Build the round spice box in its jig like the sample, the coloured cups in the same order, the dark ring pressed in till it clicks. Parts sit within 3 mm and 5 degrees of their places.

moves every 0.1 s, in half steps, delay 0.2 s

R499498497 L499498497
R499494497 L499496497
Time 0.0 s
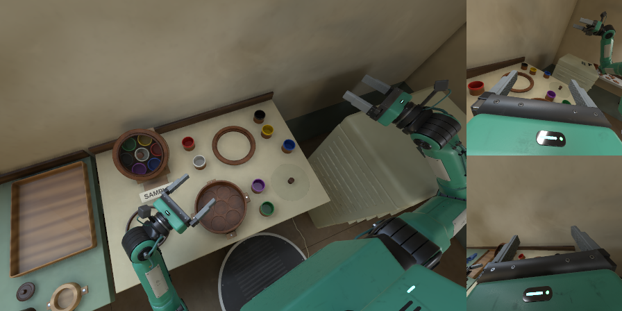C566 R590613355431508572571519567110e694668288 L481657294568507573573486434110e456725196

R500486496e500488500 L499488497e500488500
R500476496e500476500 L499476497e503476499
R500464496e501466498 L500466496e503466499
R500456496e499458502 L500458496e500460500
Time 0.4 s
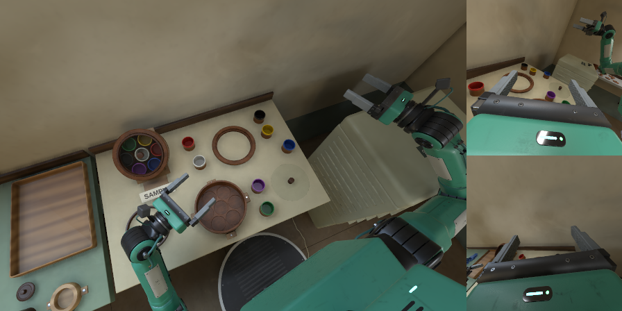C566 R590610355431508572571519567110e694665288 L481654294568507573573486434110e455723196

R499448497e500450504 L499448497e496454505
R499444497e502446507 L499444497e493452508
R499450497e501452503 L499452497e496456505
R500456496e500458500 L499458497e500460500
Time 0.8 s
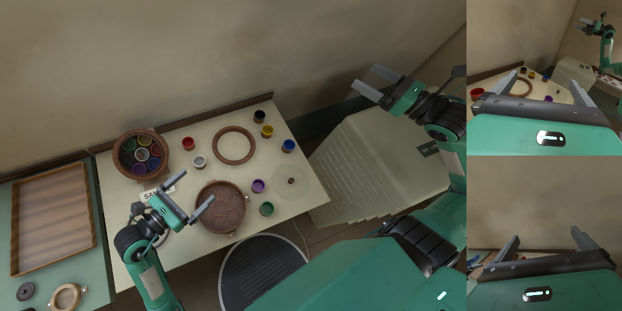C566 R590599355431508572571519567110e694655289 L481644294568507573573486434110e455713197

R500458496e500460500 L499458497e501460498
R500458496e500458500 L500458496e500458500
R499456497e500458500 L500458496e500460500
R499456497e499456502 L499456497e499460502
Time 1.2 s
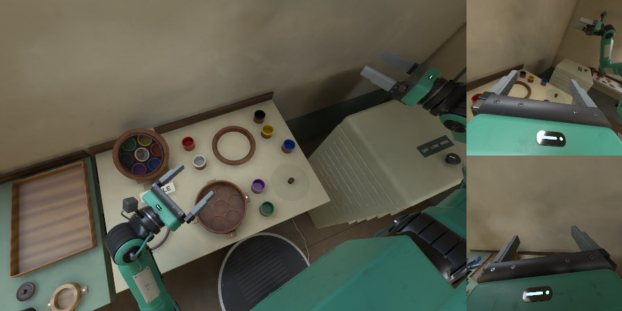C566 R590590355431508572572519567110e694645289 L481634294568507573573486434110e454703197

R500458496e500460500 L499460497e502460501
R500460496e501460498 L501460498e503460499
R500456496e500456500 L500456496e500458500
R500456496e500456500 L500456496e500458500
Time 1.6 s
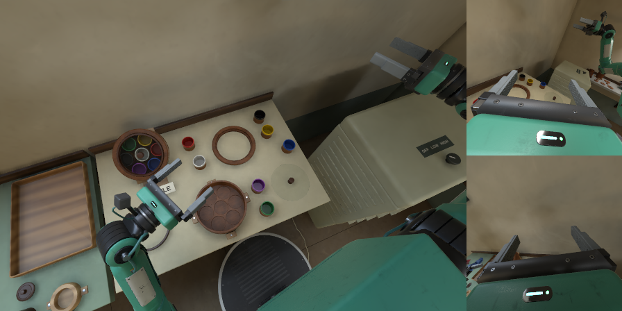C566 R590581355431508572571519567110e694636289 L481625294568507573573486434110e455694197

R499456497e500458500 L499458497e500460500
R499456497e499458502 L499458497e499458502
R500456496e500458500 L499458497e500460500
R500458496e500458500 L499458497e500460500
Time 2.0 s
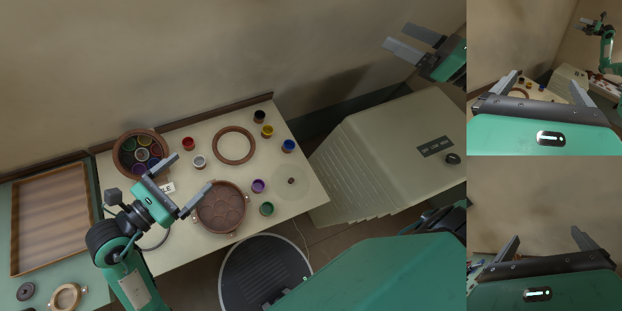C566 R590572355431508572571519567110e694627289 L481616294568507573573486434110e454685197

R500464496e501462498 L500464496e503462497
R500472496e500470494 L500474496e510466491
R500482496e500480496 L499484497e507478494
L499492497
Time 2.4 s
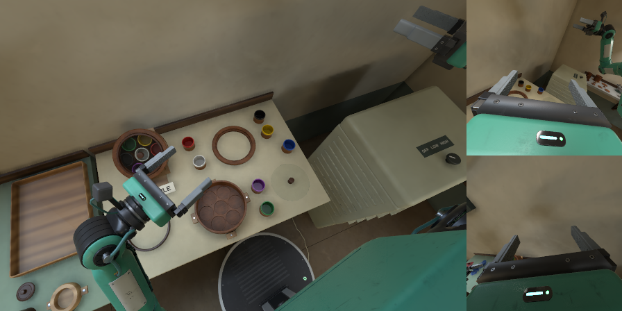C566 R590564355431508572571519567110e694619288 L481609294568507573573486434110e455677196

hold
hold
hold
hold
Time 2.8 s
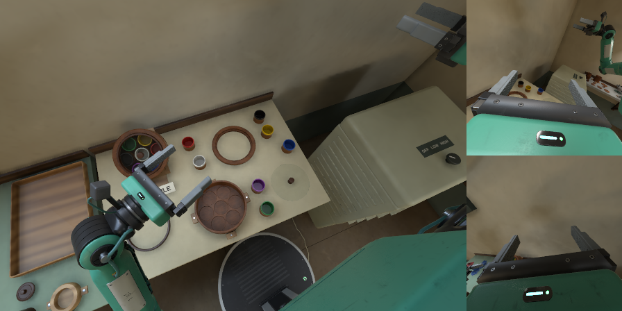C566 R590564355431508572571519567110e694619288 L481608294568507573573486434110e456676196

hold
R498500499
R500504506497502501500
R501508513e496504505
R501514520495502502500e493510508
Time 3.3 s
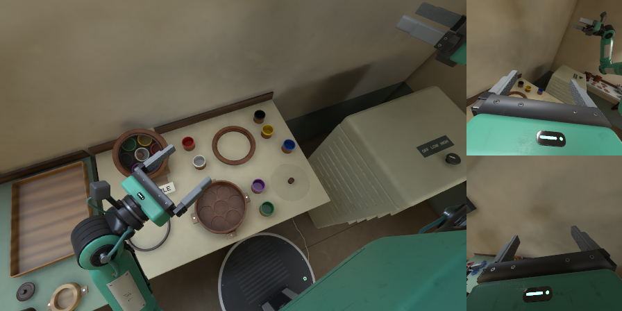C566 R590564356431508572572520567110e694618288 L481608294568507573573486434110e455676196

R502520527492504503500e493512508
R502528533490506503500e492514510
R500536539490506504500e490516509
R500542543490506504500e488518508
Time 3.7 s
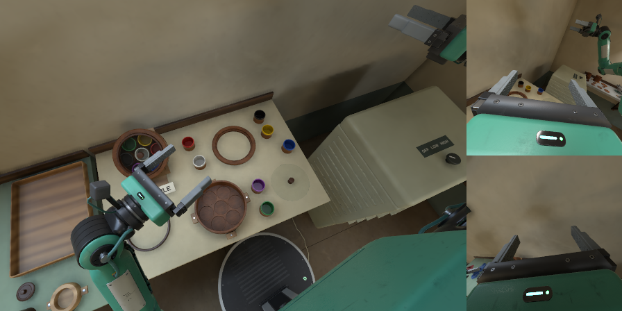C566 R591569363433511573573525564110e692621290 L481608294568507573573486434110e455676196

R496550548488506504500e484520513
R491558550486508503500e480522518
R488568551484508502500e479522520
R482576551483506500500e476524523
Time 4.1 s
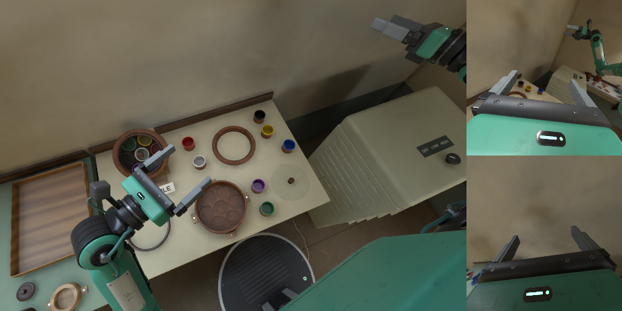C566 R590581374436515575575533557110e689626292 L481608294568507573574486434110e455676196

R476582549483506500500e473524524
R471590547484506498500e473522524
R464598542484504496500e471522525
R457600537485504494500e467520528
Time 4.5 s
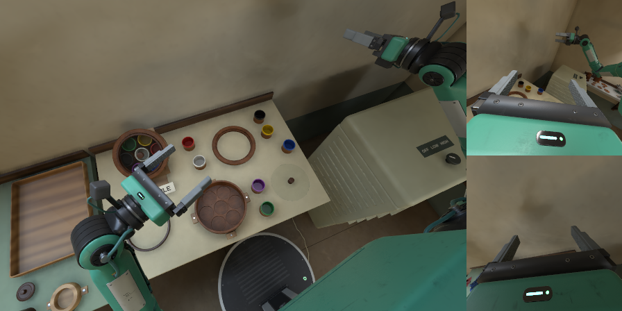C566 R585600386440525576578540549110e683632297 L481608294568507573573486434110e455676196

R451604532484504492500e463520533
R447606526487502490500e463518533
R443606520487500489500e463516533
R441606513488498487500e461514534
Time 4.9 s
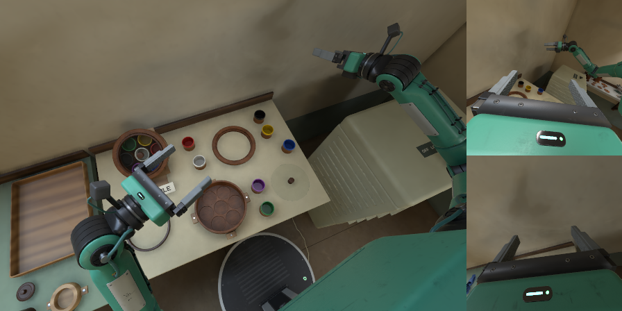C566 R574623395443537574581540542110e676636303 L481608294568507573574486434110e455676196

R439604506491498484500e461512534
R440602500494498483500e461510534
R442596494496496483500e462506532
R447590492497494481500e462504532
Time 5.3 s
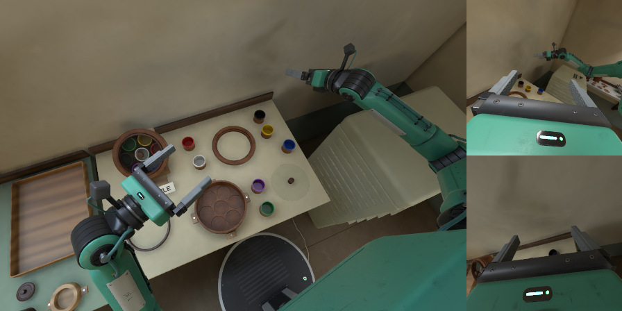C566 R561647397447548570585534540110e667639311 L481608294568507573574486434110e455676196

R451586489498494482500e462502532
R455580489500494483500e464498531
R461570489503494482500e467496530
R468562489503492482500e468496526
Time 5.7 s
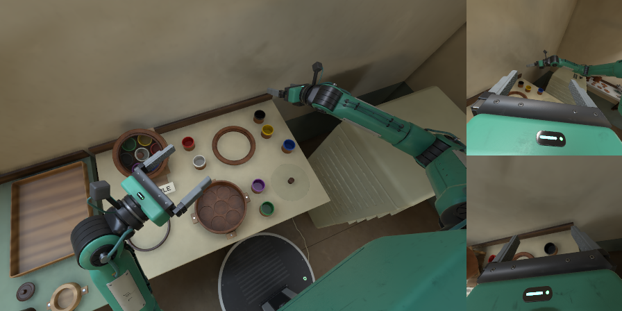C566 R550666396452556567587523544110e659639317 L481608294568507573573486434110e455676196

R472556489502492484500e471496523
R477550489504494484500e474494522
R482542491505494487500e475494520
R486534492504494489500e478494517
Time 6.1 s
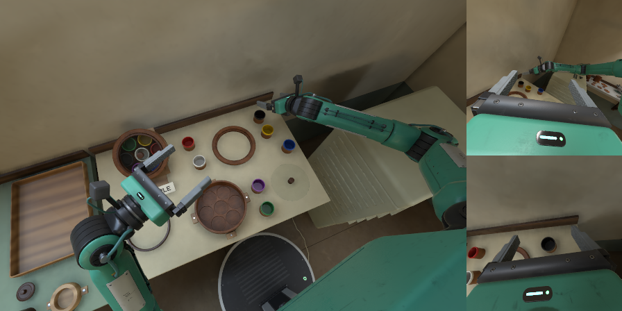C566 R543680394456560567587510549110e653638322 L481608294568507573573486434110e455676196

R490528494504496491500e481496514
R491520494503496493500e484496513
R495514496502498494500e488498508
R497506497501498496500e491498505
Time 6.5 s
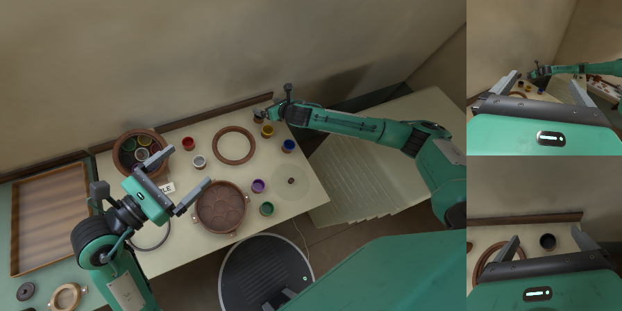C566 R540687394458561567585502552110e650637325 L481608294568507573573486434110e455676196

hold
hold
R501498498
hold
hold
